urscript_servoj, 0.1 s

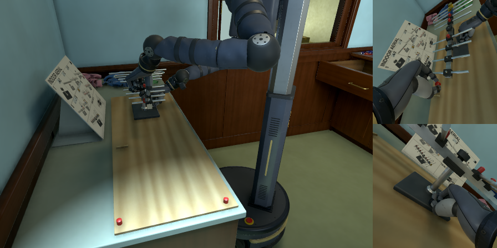R joints 16 -3 -55 66 -12 -23 28, 474 166 791, 26 24 -93, 71 60 36, 0, tips 34 67 99, 20 42 63, 5 40 64, -10 37 58, -22 37 54. L joints -45 48 36 121 70 -56 -21, 331 433 964, -1 0 -100, -94 34 1, 3, tips 15 -33 124, 17 -57 126, 6 -45 62, -10 -43 56, -22 -42 51. Torso joints 826. Base. Camera -166 1140 1298, 37 -80 -46, -91 -42 -1
servoj([0.2801, -0.0602, -0.9548, 1.1599, -0.2037, -0.4043, 0.4914]) # right
rq_move(255) # right
set_thumb([0.034, 0.067, 0.099]) # right
set_index([0.020, 0.042, 0.063]) # right
set_middle([0.005, 0.040, 0.064]) # right
set_ring([-0.010, 0.037, 0.058]) # right
set_little([-0.022, 0.037, 0.054]) # right
servoj([-0.7931, 0.8410, 0.6336, 2.1070, 1.2224, -0.9812, -0.3698]) # left
rq_move(248) # left
set_thumb([0.015, -0.033, 0.124]) # left
set_index([0.017, -0.057, 0.126]) # left
set_middle([0.006, -0.045, 0.062]) # left
set_ring([-0.010, -0.043, 0.056]) # left
set_little([-0.022, -0.042, 0.051]) # left
set_torso([0.826])
set_base([0.000, 0.000, 0.0000])

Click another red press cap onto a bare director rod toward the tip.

servoj([0.2748, -0.0733, -0.9426, 1.1117, -0.2344, -0.3832, 0.4942]) # right
set_thumb([0.033, 0.057, 0.107]) # right
set_index([0.020, 0.042, 0.064]) # right
set_little([-0.022, 0.037, 0.055]) # right
servoj([-0.6613, 0.9154, 0.4852, 2.1712, 1.0993, -1.0050, -0.1540]) # left
rq_move(255) # left
set_thumb([0.016, -0.044, 0.120]) # left
set_index([0.018, -0.045, 0.122]) # left
set_ring([-0.011, -0.042, 0.056]) # left
set_little([-0.021, -0.042, 0.051]) # left
set_base([0.000, 0.000, -0.0001])
